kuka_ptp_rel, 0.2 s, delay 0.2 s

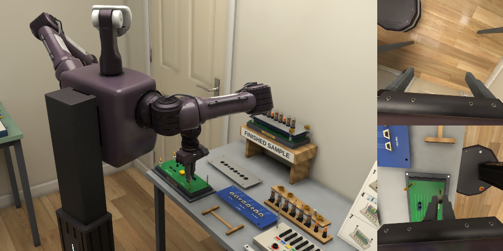R joints 95 33 -116 126 -68 -11 97, 322 -107 901, 0 0 -100, -99 12 0, 10. L joints -12 127 -28 110 -40 21 115, 344 509 966, 0 0 -100, 0 100 0, 110. Torso joints 776. Base. Camera -716 -944 1741, 70 57 -42, 63 -77 1

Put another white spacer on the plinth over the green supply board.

R: GRIP(0.3)
L: PTP_REL {A1 -0.04, A2 -0.01, A3 0.02, A4 -0.05, A5 0.00, A6 0.02, A7 -0.02}
